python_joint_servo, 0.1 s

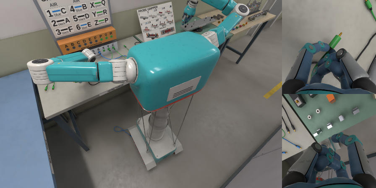R joints 62 95 -36 114 -75 94 19, 400 -404 1118, 19 7 -98, -92 -33 -20, 0, tips 0 18 96, 15 0 123, 0 -16 68, -15 0 123. L joints 57 89 -73 129 -121 92 137, 353 476 913, 11 50 -86, 18 84 52, 0, tips 0 -18 96, 8 0 121, 0 16 68, -7 0 121. Torso joints 447. Base. Camera -424 404 1597, 55 -29 -78, -45 -89 1
right.servo_j([1.077, 1.658, -0.627, 1.982, -1.303, 1.639, 0.333])
right.gripper.move(0.000)
right.move_thumb(0.000, 0.018, 0.096)
right.move_index(0.015, 0.000, 0.123)
right.move_middle(0.000, -0.016, 0.068)
right.move_ring(-0.015, 0.000, 0.123)
left.servo_j([0.999, 1.554, -1.281, 2.260, -2.105, 1.607, 2.384])
left.gripper.move(0.000)
left.move_thumb(0.000, -0.018, 0.096)
left.move_index(0.008, 0.000, 0.121)
left.move_middle(0.000, 0.016, 0.068)
left.move_ring(-0.007, 0.000, 0.121)
torso.move(0.447)
base.move(0.000, 0.000, 0.000)

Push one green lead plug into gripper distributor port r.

right.servo_j([1.068, 1.659, -0.631, 1.986, -1.308, 1.628, 0.333])
right.move_thumb(0.000, 0.023, 0.084)
right.move_middle(0.000, -0.016, 0.075)
left.servo_j([1.112, 1.539, -1.252, 2.335, -2.077, 1.668, 2.251])
left.move_thumb(0.000, -0.024, 0.085)
left.move_index(-0.006, 0.000, 0.112)
left.move_middle(0.000, 0.017, 0.076)
left.move_ring(0.006, 0.000, 0.112)
torso.move(0.451)
